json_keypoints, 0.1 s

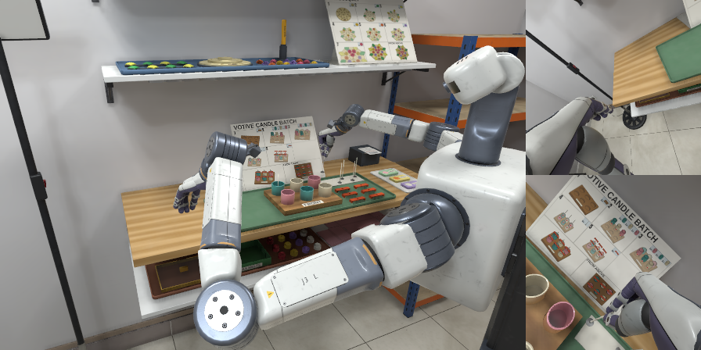R 701 -456 164, 7 -1 -100, 98 -17 7, 0, tips 15 37 125, 17 51 125, 7 43 71, -10 40 63, -22 39 58. L 539 316 236, 0 0 -100, -100 0 0, 96, tips 15 12 123, 21 -106 124, 4 -106 125, -12 -107 122, -28 -104 102. Base. Camera -95 791 675, 63 -68 -39, -73 -68 2
{"right": {"points": [692.5, -454.3, 283.3, 691.3, -453.8, 162.8, 711.0, -457.2, 164.3], "thumb": [14.9, 36.9, 125.0], "index": [16.7, 50.7, 125.3], "middle": [6.6, 43.4, 71.2], "ring": [-9.7, 40.2, 63.4], "little": [-21.6, 39.0, 57.5]}, "left": {"points": [538.9, 316.4, 355.7, 480.8, 316.4, 235.7, 596.8, 316.5, 235.7], "thumb": [15.1, 12.0, 123.1], "index": [21.1, -105.7, 124.2], "middle": [4.0, -106.2, 125.3], "ring": [-12.5, -106.9, 121.5], "little": [-28.1, -104.4, 102.2]}, "base": [0.0, 0.0, 0.000]}

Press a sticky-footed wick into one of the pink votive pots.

{"right": {"points": [689.3, -399.3, 299.3, 688.1, -398.9, 178.8, 707.9, -401.8, 180.3], "thumb": [15.9, 40.6, 123.9], "index": [16.4, 51.3, 124.8], "middle": [6.6, 43.4, 71.1], "ring": [-9.7, 40.2, 63.8], "little": [-21.5, 39.0, 57.4]}, "left": {"points": [538.8, 316.6, 355.7, 480.8, 316.6, 235.7, 596.8, 316.6, 235.7]}, "base": [0.0, -0.1, 0.000]}
